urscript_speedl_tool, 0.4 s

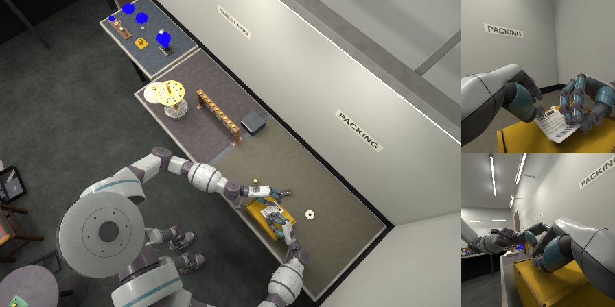R 178 1595 213, -73 39 56, 19 -67 72, 0, tips 22 46 153, 30 62 154, 6 65 154. L 214 1579 301, 69 64 -33, -72 61 -33, 17, tips 21 -39 153, 30 -76 155, 6 -77 154. Base. Camera 1711, -2 94 35, 100 2 0

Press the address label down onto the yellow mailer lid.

speedl(in_tool([-0.001, 0.000, -0.001, 0.00, 0.00, 0.00]), a=5) # right
rq_move(255) # right
set_thumb([0.000, 0.000, 0.000]) # right
set_index([0.000, 0.000, 0.000]) # right
set_middle([0.000, 0.000, 0.000]) # right
speedl(in_tool([0.009, 0.037, 0.049, 0.00, 0.00, 0.00]), a=5) # left
rq_move(218) # left
set_thumb([0.000, 0.000, 0.000]) # left
set_index([0.000, 0.000, 0.000]) # left
set_middle([0.000, 0.000, 0.000]) # left
set_base([0.000, 0.000, 0.000])
